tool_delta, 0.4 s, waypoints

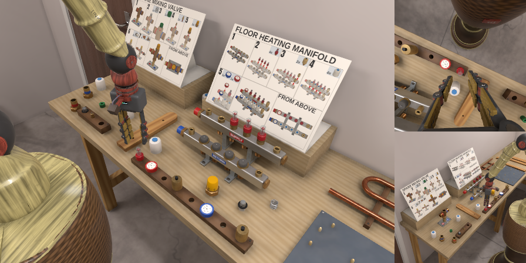R -199 637 721, 1 100 0, -96 1 28, 42. Base. Camera 760, 0 65 76, 100 0 0

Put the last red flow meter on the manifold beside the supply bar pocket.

R501501511500499467500 B499500500
